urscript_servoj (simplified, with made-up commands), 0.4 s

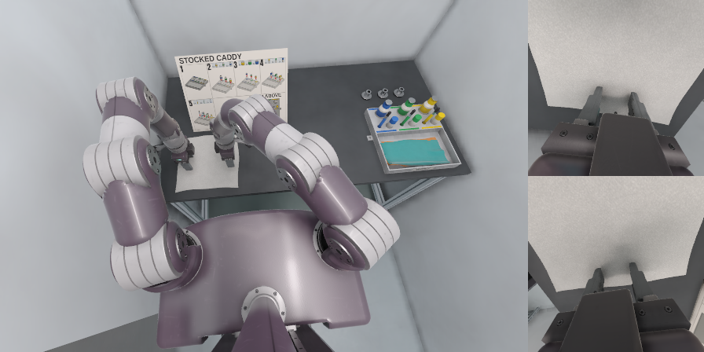R joints -34 73 14 59 1 33 -56, 466 88 13, 0 0 -100, 100 0 0, 48. L joints 10 60 24 78 1 17 -101, 468 260 13, 0 -1 -100, -100 1 0, 49. Torso joints 802. Base. Head -6 66. Camera 1 -5 854, 40 -4 -91, -10 -100 0
right: servoj([-0.5972, 1.2738, 0.2515, 1.0323, 0.0096, 0.5837, -0.9821])
right: rq_move(124)
left: servoj([0.1745, 1.0491, 0.4244, 1.3631, 0.0197, 0.3045, -1.7710])
left: rq_move(123)
set_torso([0.802])
set_base([0.000, 0.000, 0.0000])
set_head([-0.0990, 1.1510])

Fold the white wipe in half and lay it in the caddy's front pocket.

right: servoj([-0.5975, 1.2847, 0.2483, 1.0227, 0.0049, 0.5868, -0.9778])
right: rq_move(135)
left: servoj([0.1743, 1.0578, 0.4236, 1.3563, 0.0215, 0.3046, -1.7724])
left: rq_move(134)
set_base([0.000, 0.000, -0.0001])
